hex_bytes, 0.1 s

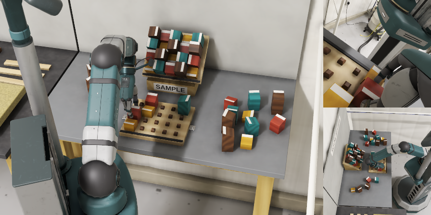R -157 1204 1347, 14 99 -6, -28 -2 -96, 25, tips 15 19 124, 14 73 125, 7 45 63. Base. Camera 1270, -3 66 75, 100 4 0

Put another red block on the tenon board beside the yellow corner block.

8D57E879985D85B913A068007B180080C86B8018007F3839800800800
